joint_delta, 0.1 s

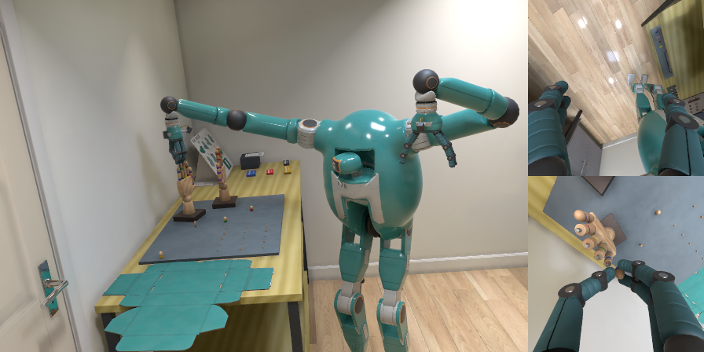R joints 84 95 -53 45 87 -111 -101, 377 -688 1137, 0 0 -100, 30 95 0, 2, tips 0 -8 144, 12 10 146, -12 10 146. L joints 95 92 -50 107 -65 113 -45, 368 348 1178, 0 0 -100, 0 -100 0, 126, tips 0 75 145, 12 -74 147, -12 -74 147. Torso joints 475. Base. Camera 1791 761 1560, -79 -56 -26, -56 82 -11

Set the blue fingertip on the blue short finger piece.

R510495497472480498473498t500505498i500495498m500497499 B500500500
